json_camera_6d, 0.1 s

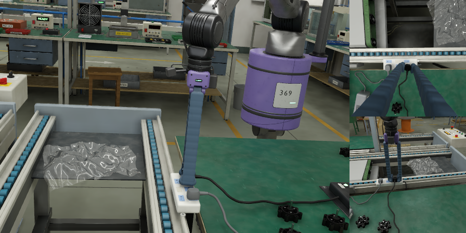R 38 165 1162, -9 95 31, 1 -31 95, 28. Camera 613, 8 -95 -32
{"arm": {"position": [0.038, 0.165, 1.162], "rotation": [-0.996, -0.085, -0.016, 0.011, -0.313, 0.950], "gripper": 0.028}}

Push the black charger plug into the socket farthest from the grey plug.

{"arm": {"position": [0.037, 0.184, 1.169], "rotation": [-0.996, -0.084, -0.014, 0.013, -0.309, 0.951], "gripper": 0.001}}
